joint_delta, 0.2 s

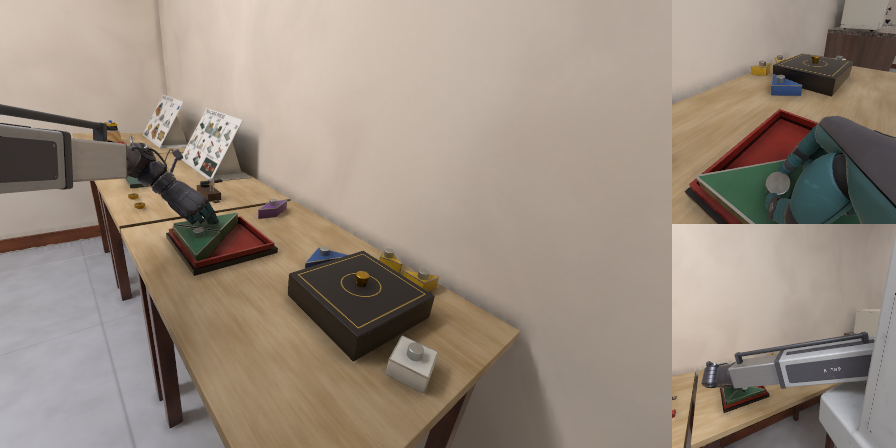R joints -62 77 150 -50 -79 150, 500 504 65, 52 27 -81, 43 -90 -2, 4, tips 14 30 122, 15 66 123, 7 32 70, -8 29 64, -17 31 57. Torso joints 685. Base. Camera 376 -388 448, 48 78 -40, 87 -48 11

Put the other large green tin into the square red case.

R500497501500502503496t503521492i503479494m500500501r500500499l501500501 B500500500
